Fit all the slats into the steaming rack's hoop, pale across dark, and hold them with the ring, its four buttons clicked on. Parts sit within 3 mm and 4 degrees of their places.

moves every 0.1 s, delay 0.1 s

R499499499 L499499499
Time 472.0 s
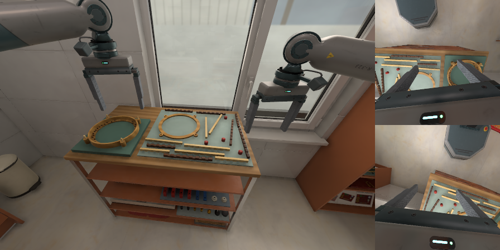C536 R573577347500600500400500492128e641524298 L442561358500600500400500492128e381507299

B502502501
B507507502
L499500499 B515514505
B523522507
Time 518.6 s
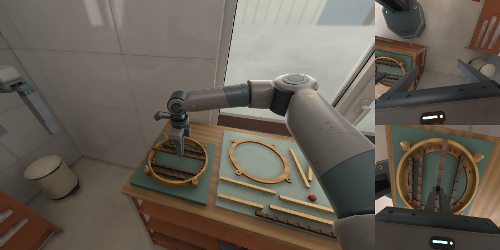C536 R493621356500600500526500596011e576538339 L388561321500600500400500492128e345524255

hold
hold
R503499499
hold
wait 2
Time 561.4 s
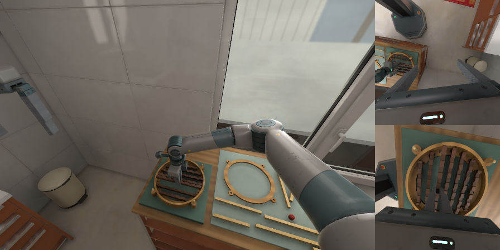C536 R490668348500600500525500597012e571576338 L388561321500600500400500492128e345525255

R500506498
R500506498
R500506498
R501506498
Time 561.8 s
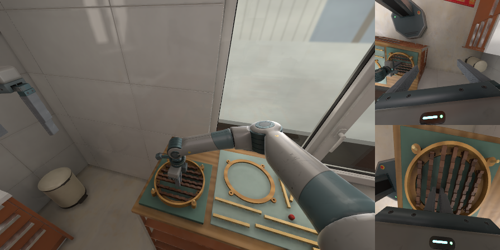C536 R490670348500600500525500597012e570578338 L388561321500600500400500492128e345525255

R501507498
R501507499
R501507499
R501506499
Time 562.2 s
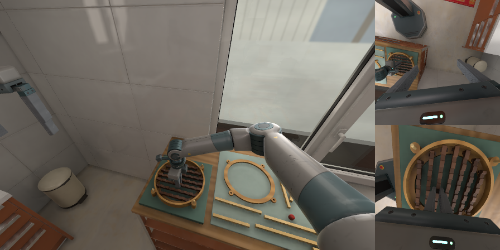C536 R490673348500600500525500597012e570579337 L388561321500600500400500492128e345525255

hold
hold
hold
hold
R501499499500500500510
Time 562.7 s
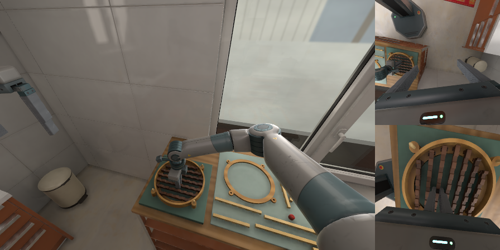C536 R490674348500600500525500597012e570580337 L388561321500600500400500492128e345525255

hold
hold
hold
R501494499
R502483498
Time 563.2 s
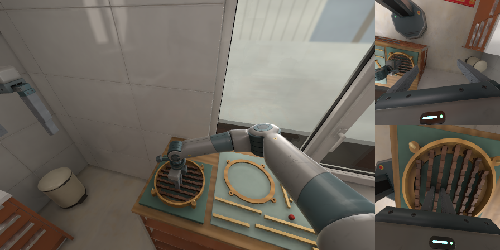C536 R490674348500600500525500597022e570580337 L388561321500600500400500492128e345525255

R510473493
R525470483e528480501
R541475473e542480498
R553486465
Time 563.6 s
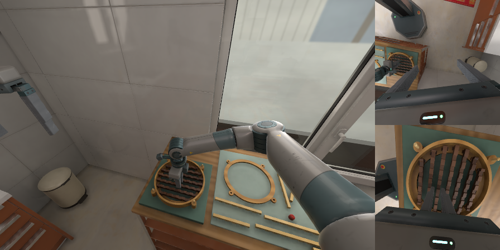C536 R494667345500600500525500597022e578574337 L389561321501600500400500492128e345525255

R560496461
R562503459
R562505458
R561506458
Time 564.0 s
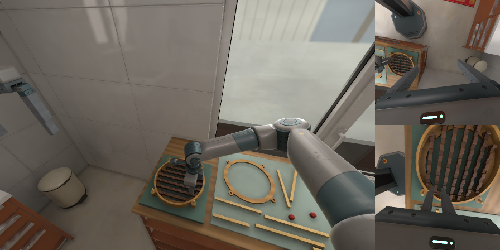C536 R514665332500600501525500597022e596573333 L388561321500600500400500492128e344525255

R562506458
R562506458e558501471
R561507458e557501468
R559509460e554501466
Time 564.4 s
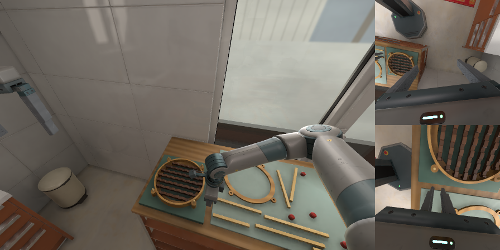C536 R532667321500600500525500597022e615574324 L388561321501600500400500492128e344525255

R551513465e545504468
R536517475
R521517485
hold
